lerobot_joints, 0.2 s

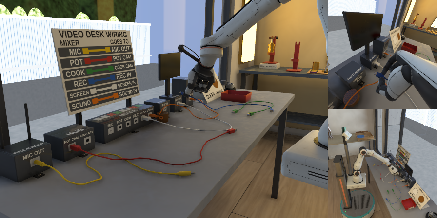R joints -7 14 115 -73 38 121, 697 -16 103, 38 16 -91, 41 -91 1, 3, tips 24 49 154, 26 82 156, 9 64 89, -14 60 79, -31 59 72. Torso joints 394. Base. Camera -90 999 372, 65 -72 -25, -74 -67 0
{"j1.pos": -6.9, "j2.pos": 14.1, "j3.pos": 114.7, "j4.pos": -72.7, "j5.pos": 38.1, "j6.pos": 120.6, "grip.pos": 2, "thumb_x.pos": 24.5, "thumb_y.pos": 49.2, "thumb_z.pos": 153.8, "index_x.pos": 25.6, "index_y.pos": 81.8, "index_z.pos": 156.1, "middle_x.pos": 9.4, "middle_y.pos": 64.1, "middle_z.pos": 89.0, "ring_x.pos": -13.9, "ring_y.pos": 60.4, "ring_z.pos": 79.4, "little_x.pos": -31.3, "little_y.pos": 59.0, "little_z.pos": 72.4, "t1.pos": 394.3, "forward.pos": 0.0, "left.pos": 0.0, "turn_left.pos": 0.0}

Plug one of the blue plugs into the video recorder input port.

{"j1.pos": -10.1, "j2.pos": 18.8, "j3.pos": 111.0, "j4.pos": -73.6, "j5.pos": 41.4, "j6.pos": 125.0, "grip.pos": 0, "thumb_x.pos": 26.7, "thumb_y.pos": 66.7, "thumb_z.pos": 146.0, "index_x.pos": 28.8, "index_y.pos": 65.0, "index_z.pos": 147.0, "middle_x.pos": 9.4, "middle_y.pos": 64.2, "middle_z.pos": 88.9, "ring_x.pos": -14.1, "ring_y.pos": 60.7, "ring_z.pos": 79.0, "little_x.pos": -30.3, "little_y.pos": 59.0, "little_z.pos": 73.0, "t1.pos": 394.3, "forward.pos": 0.0, "left.pos": 0.0, "turn_left.pos": 0.0}
